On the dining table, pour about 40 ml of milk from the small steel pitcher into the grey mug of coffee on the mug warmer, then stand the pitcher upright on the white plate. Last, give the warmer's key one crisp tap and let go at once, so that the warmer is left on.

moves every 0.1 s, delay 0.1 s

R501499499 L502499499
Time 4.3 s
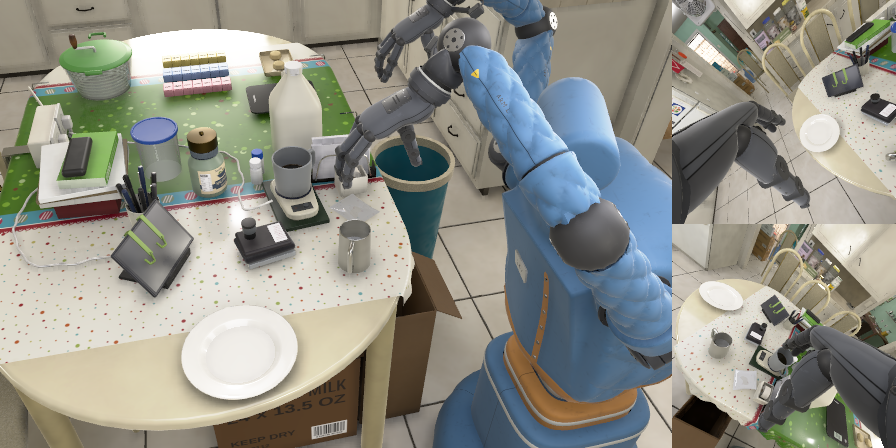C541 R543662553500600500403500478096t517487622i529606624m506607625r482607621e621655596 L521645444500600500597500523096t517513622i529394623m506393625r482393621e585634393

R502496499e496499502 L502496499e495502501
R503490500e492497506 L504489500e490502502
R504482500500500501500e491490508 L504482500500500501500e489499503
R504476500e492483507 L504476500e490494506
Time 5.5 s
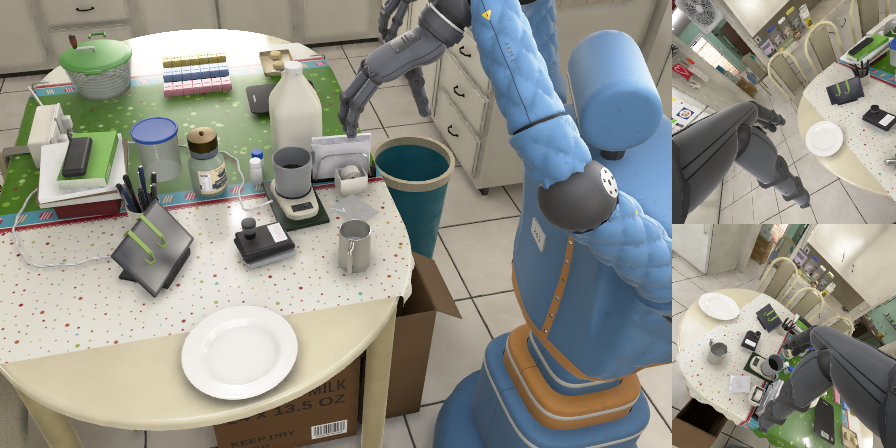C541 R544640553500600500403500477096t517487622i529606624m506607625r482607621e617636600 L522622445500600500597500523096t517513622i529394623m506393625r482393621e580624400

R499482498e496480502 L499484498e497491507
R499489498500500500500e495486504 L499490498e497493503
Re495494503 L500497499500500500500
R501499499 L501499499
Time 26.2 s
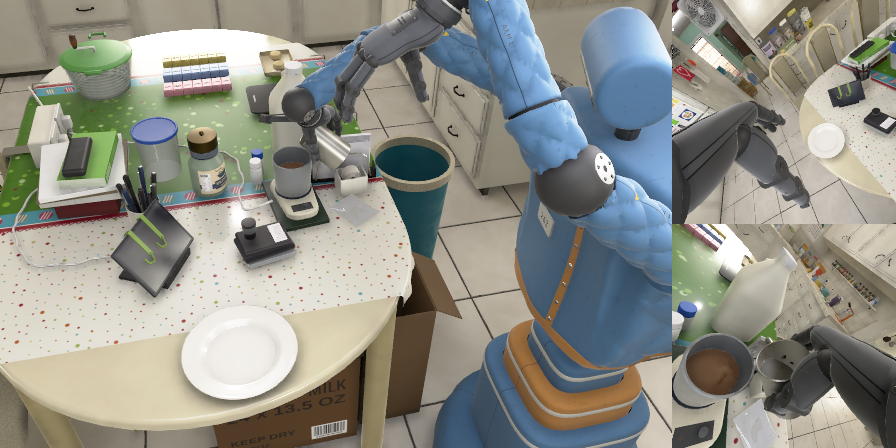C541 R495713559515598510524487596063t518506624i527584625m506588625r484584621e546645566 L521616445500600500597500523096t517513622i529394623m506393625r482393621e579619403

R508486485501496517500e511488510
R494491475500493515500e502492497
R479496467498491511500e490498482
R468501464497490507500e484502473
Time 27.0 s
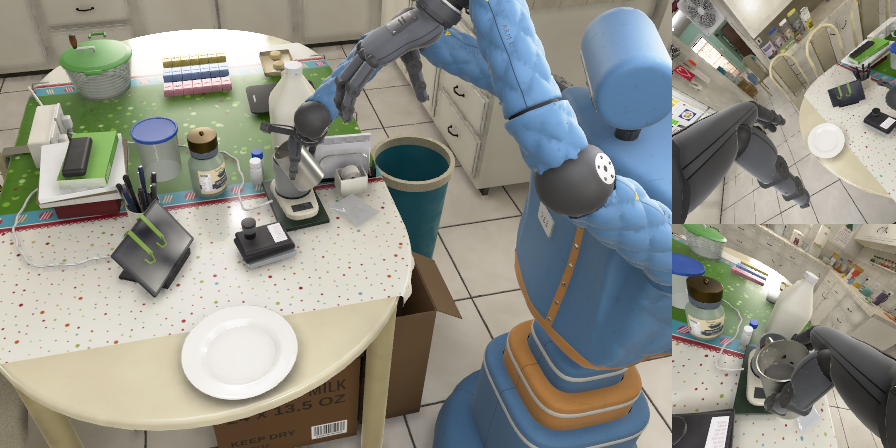C541 R479711534480598503503497600063t518506624i527584625m506588625r484584621e544641558 L521616444500600500597500523096t517513622i529394623m506393625r482393621e579619403

R472504457497487506500
R476504454496486507500
R481505452496485508500
R485505451496484508500e494506475
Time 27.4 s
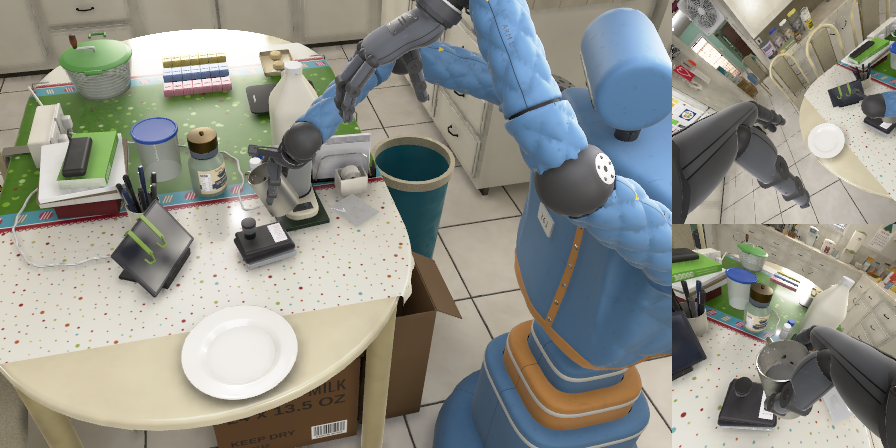C541 R467714517473596495486501599063t518506624i527584625m506588625r484584621e539647547 L521616444500600500597500523096t517513622i529394623m506393625r482393621e580619403

R489506450496484508500
R492506449496484508500
R495506448495483508500
R496506449495483508500e496509478
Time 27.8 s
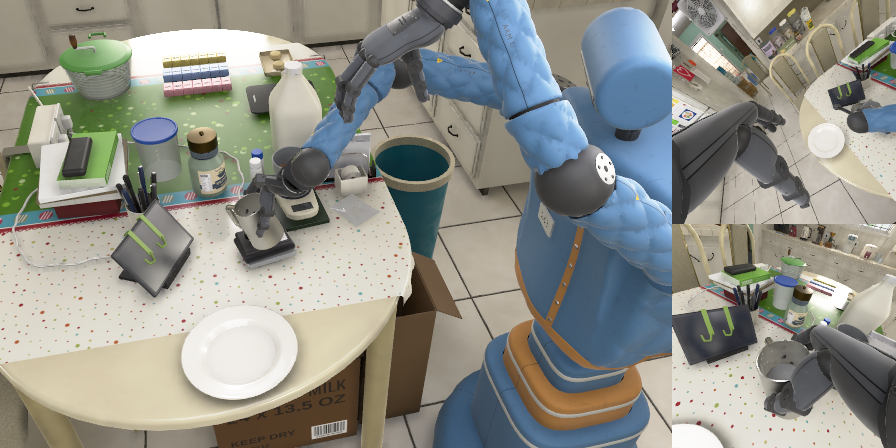C541 R461718492464591480459504591063t518506624i527584625m506588625r484584621e537650537 L521616444500600500597500523096t517513622i529394623m506393625r482393621e580619403

R496506449495483508500e497509477
R496506448496483508500e498513478
R497507448496483508500e498516477
R496506449495484508500e498525481
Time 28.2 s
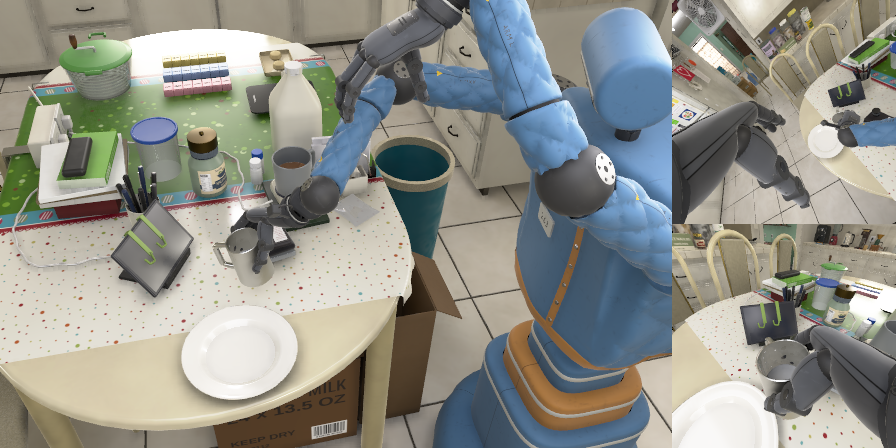C541 R459721471462586466439505579063t518506624i527584625m506588625r484584621e536654528 L521616444500600500597500523096t517513622i529394623m506393625r482393621e580619403

R496506449495484508500e498534482
R495508451496484508500
R496512456496485507500
R497515464496488506500
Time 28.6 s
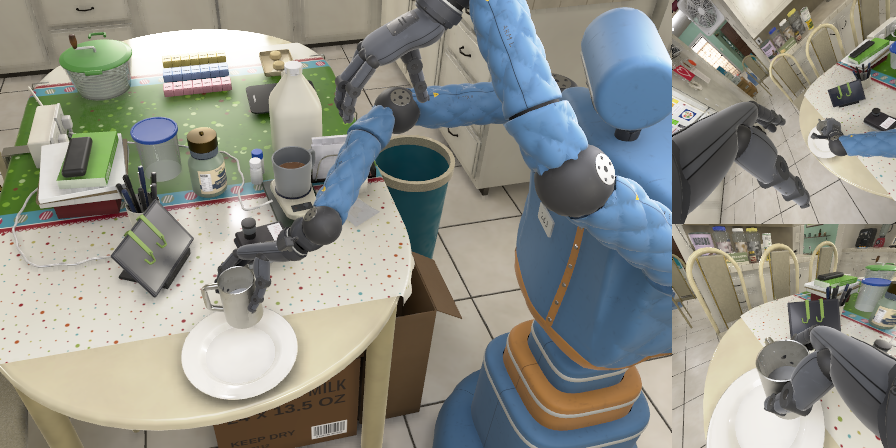C541 R457725448463579451421502562063t518506624i527584625m506588625r484584621e535665519 L521616444500600500597500523096t517513622i529394623m506393625r482393621e580619403

R499518480498493504500
R500516493
R500509500
hold
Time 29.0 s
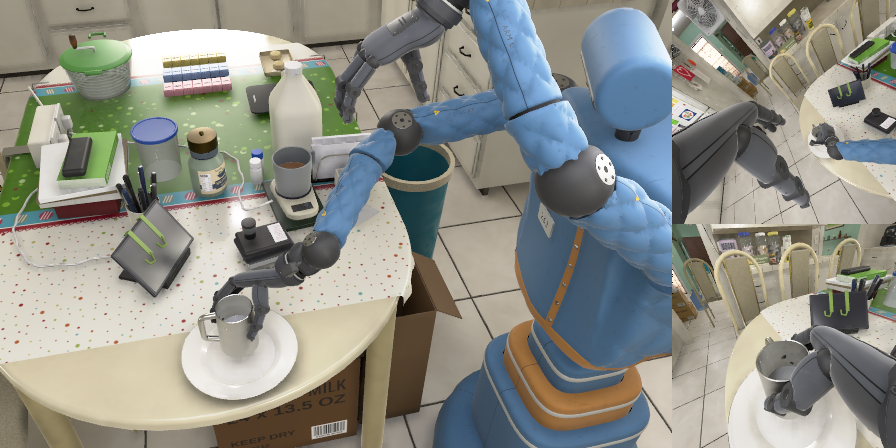C541 R456733437465575444415499552063t518506624i527584625m506588625r484584621e537674512 L521616444500600500597500523096t517513622i529394623m506393625r482393621e580619403

R501497501500500501500
hold
Rt504538493
hold
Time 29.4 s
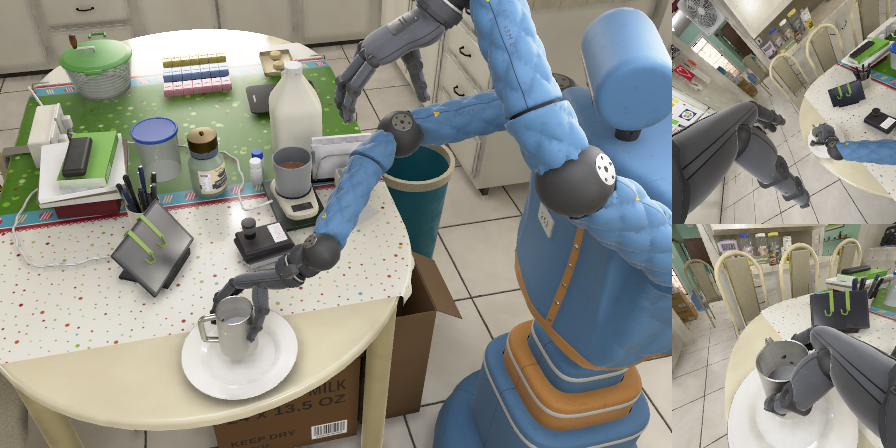C541 R456734437465575444414499552063t518506624i527584625m506588625r484584621e537675512 L521616444500600500597500523096t517513622i529394623m506393625r482393621e580619403

hold
R501498502
hold
R501497502
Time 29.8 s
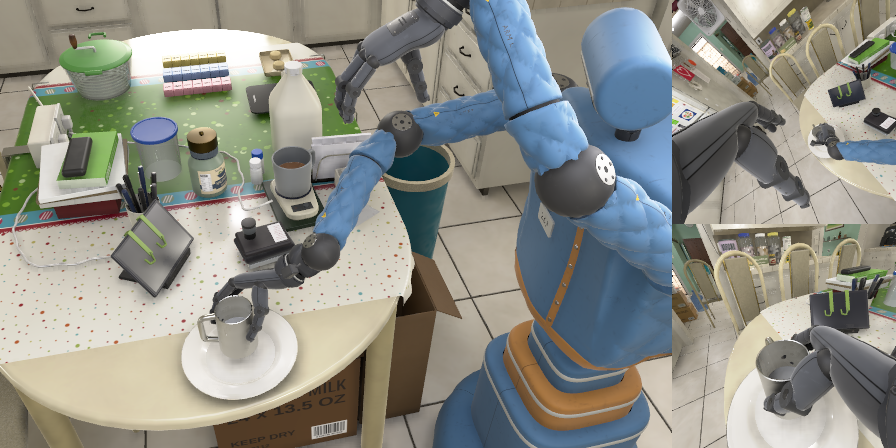C541 R456734437465575444415498552063t518506624i527584625m506588625r484584621e537675512 L521616444500600500597500523096t517513622i529394623m506393625r482393621e580619403

hold
R502497501 L502499500
hold
R502501500
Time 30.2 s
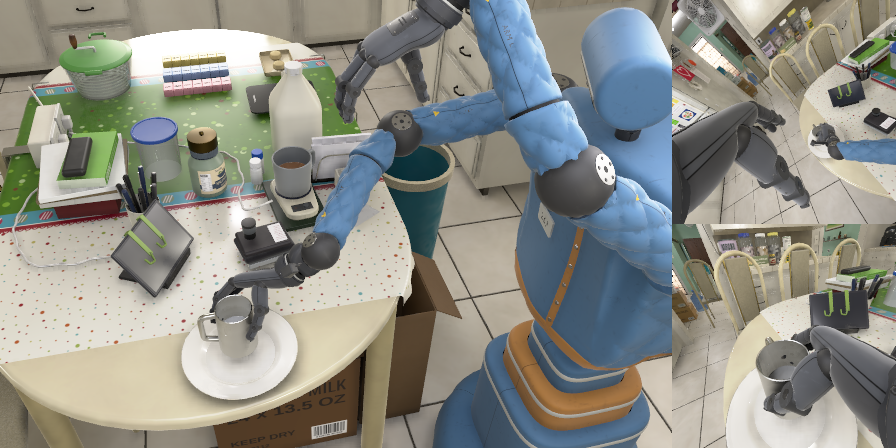C541 R456734437465575444415499552063t518506624i527584625m506588625r484584621e537675513 L521616444500600500597500523096t517513622i529394623m506393625r482393621e580619403

R503507500
R504512500499499501500
R504511500
R503508501
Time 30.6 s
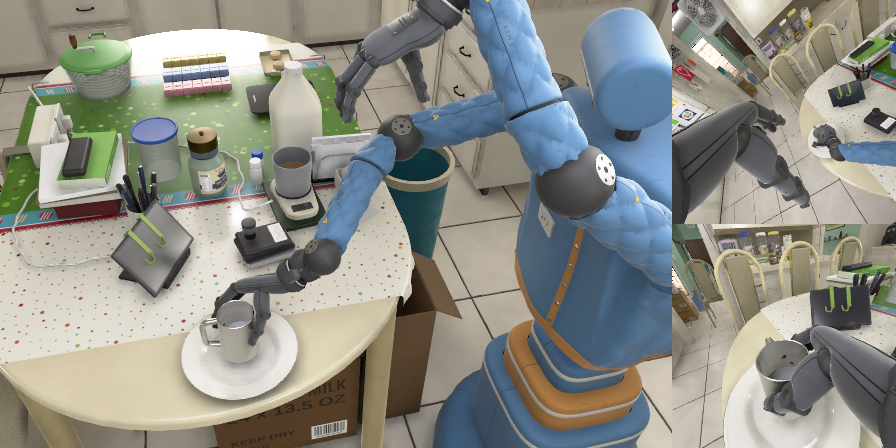C541 R457738437465574443414498551063t518506624i527584625m506588625r484584621e537677512 L521616444500600500597500523096t517513622i529394623m506393625r482393621e579619403

R502506500
R502506500
R502504500
R502502501
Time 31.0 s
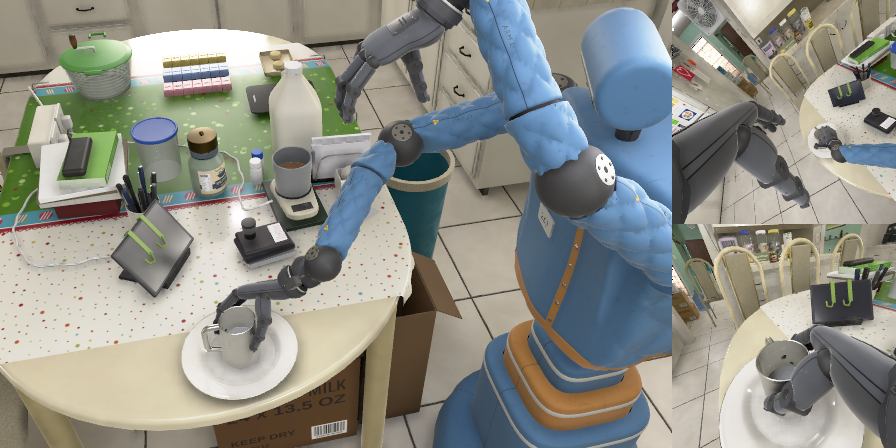C541 R457742437465574443414498551063t518506624i527584625m506588625r484584621e538680512 L521616444500600500597500523096t517513622i529394623m506393625r482393621e580619403

R502500501
hold
hold
hold
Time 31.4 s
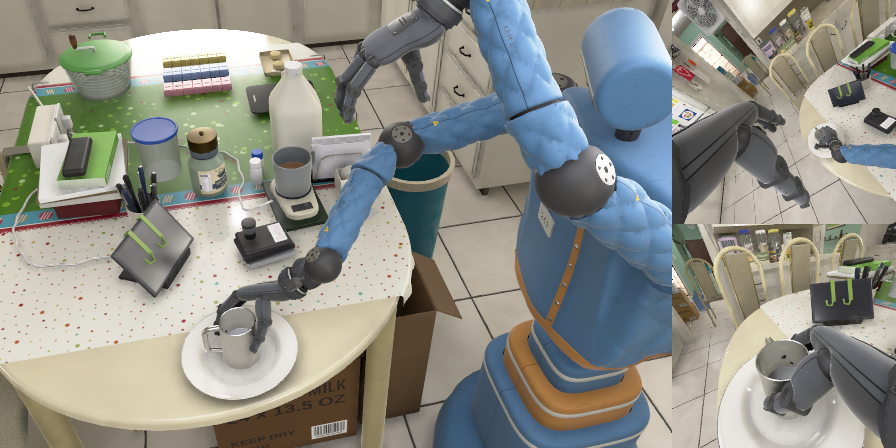C541 R457743437464574443414498551063t518506624i527584625m506588625r484584621e538681511 L521616444500600500597500523096t517513622i529394623m506393625r482393621e580619403

hold
R502499500
hold
hold
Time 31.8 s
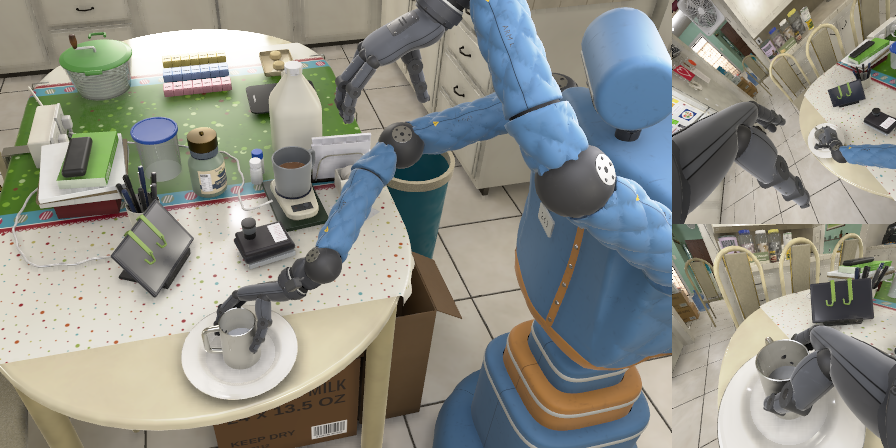C541 R457743437464574443414498551063t518506624i527584625m506588625r484584621e538681511 L521616444500600500597500523096t517513622i529394623m506393625r482393621e580619403

Rt501529496i499483498m500489498r500496500
Rt500510500i500494500m500496500r500499500
R502499500t500499500i500501500m500501500r500501500
Rt500499500i500501500m500501500r500502500
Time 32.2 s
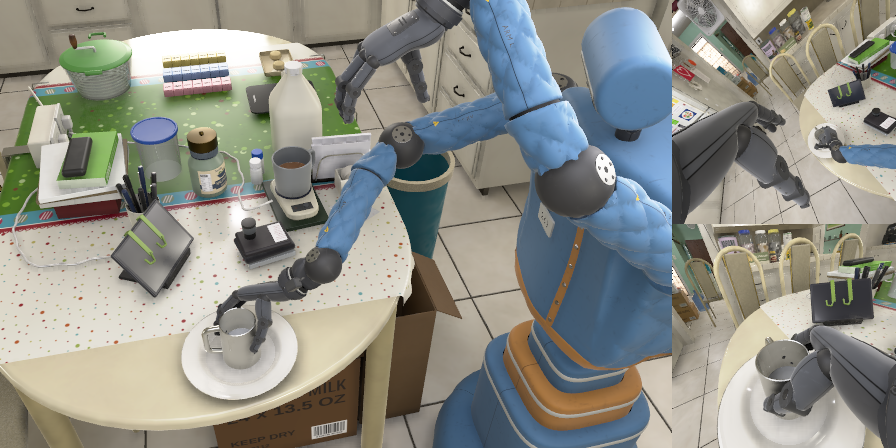C541 R457743437464574443414498551064t518506624i527584625m506588625r484584621e538681511 L521616444500600500597500523096t517513622i529394623m506393625r482393621e579619403

Rt500499500i500502500m500502500r500502500
Rt500499500i500502500m500502500r500503500
Rt500494500i500505500m500505500r499506500
Rt499491500i501511500m500510500r499510500
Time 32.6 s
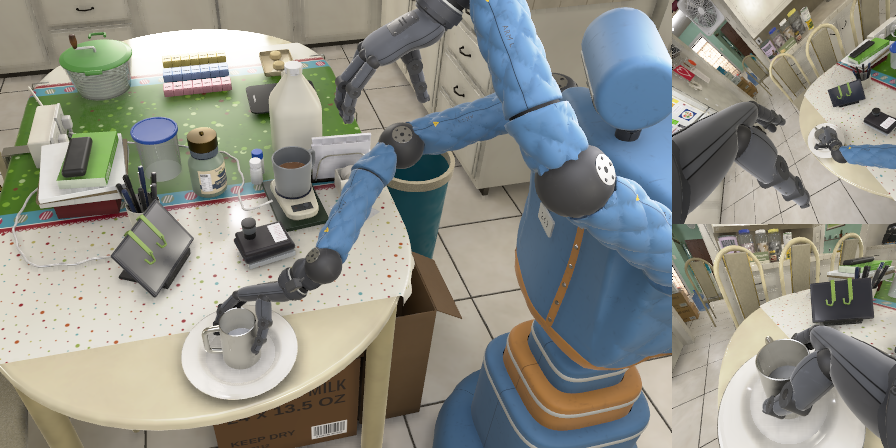C541 R457743437464574443414498551069t518503623i527588625m506591625r484587621e538681511 L521616444500600500597500523096t517513622i529394623m506393625r482393621e579619403

Rt499491500i501510500m500511500r499511500
Rt499495500i501507500m500506500
Rm500500499
hold
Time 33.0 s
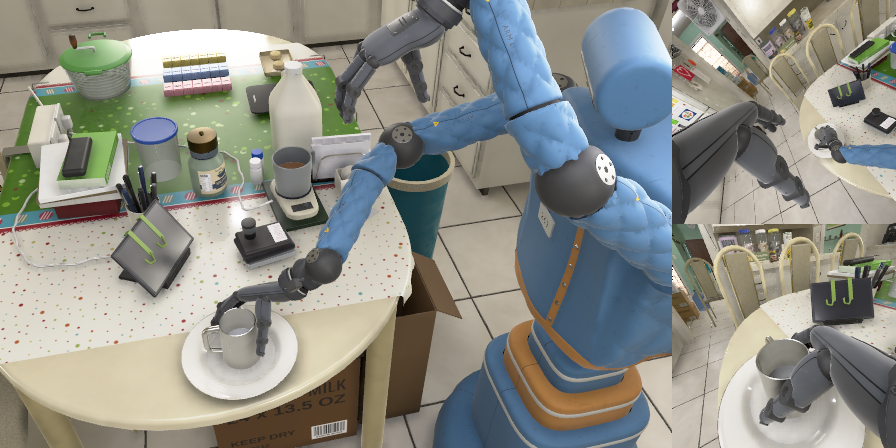C541 R457743437465574443414498551091t517493623i528599625m506602625r483599621e538681511 L521616444500600500597500523096t517513622i529394623m506393625r482393621e579619403

R502497502t500498499i500502500m500503500r500504500
R505492506t500494498i501506498m500507500r499507500
R508485510
R510480515i500503499e494491523
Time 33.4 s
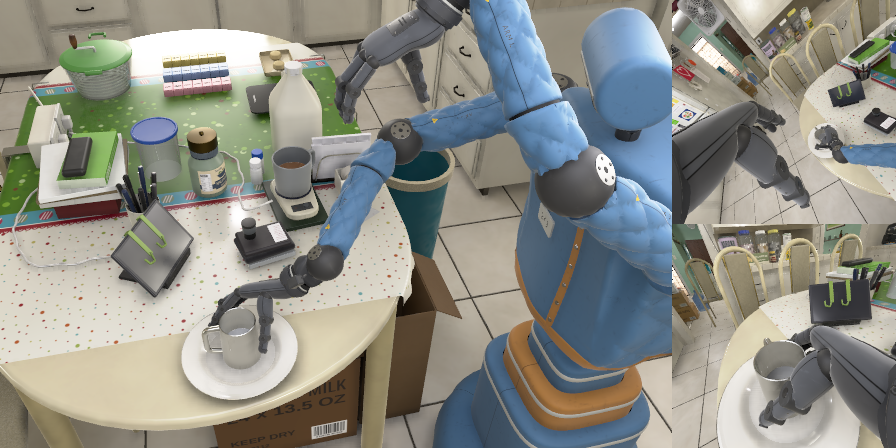C541 R458741438464574443414498551096t517489622i529604624m506605624r482605622e537680513 L521616444500600500597500523096t517513622i529394623m506393625r482393621e579619403

R512476518t500499500m500501500e495493530
R514471522r500501500e496489534
R515467523e497482533
R513472519
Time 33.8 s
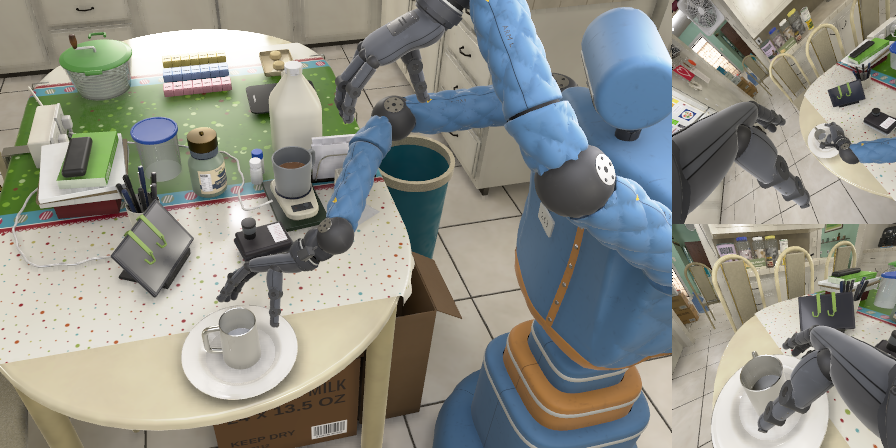C541 R463730447464574443414498551096t517487622i529606623m506607624r482607621e535675527 L521616444500600500597500523096t517513622i529394623m506393625r482393621e579619403

R510481513
R505489507
hold
hold
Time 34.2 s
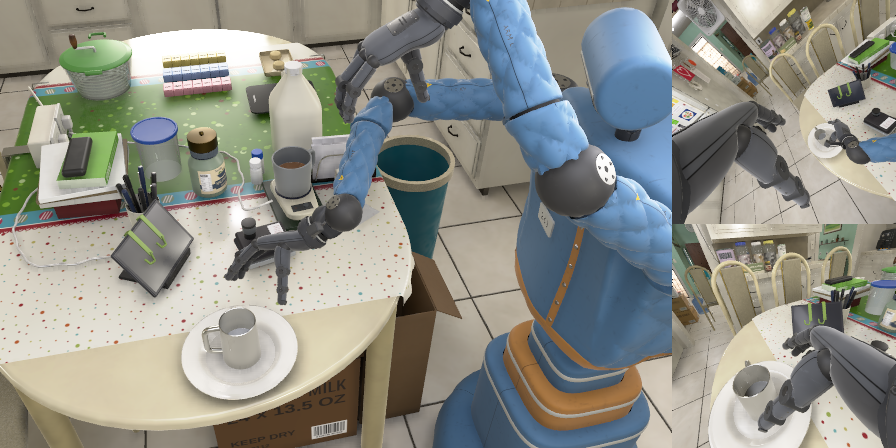C541 R466723452464574443414498551096t517487622i529606623m506607624r482607621e535669536 L521616444500600500597500523096t517513622i529394623m506393625r482393621e580619403

hold
hold
hold
R501498499
